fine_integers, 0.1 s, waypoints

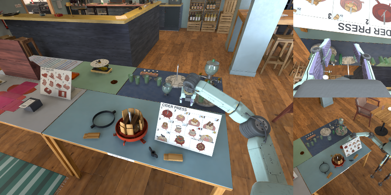R 770 398 289, 42 4 -90, -8 100 1, 55. Base. Camera -54 393 952, 74 25 -62, 29 -95 -4
77026,39784,28898,-1071,26991,390,5528,0,0,0

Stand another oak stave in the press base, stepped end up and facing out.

81002,33686,26898,-283,27957,313,5530,-22,24,-4
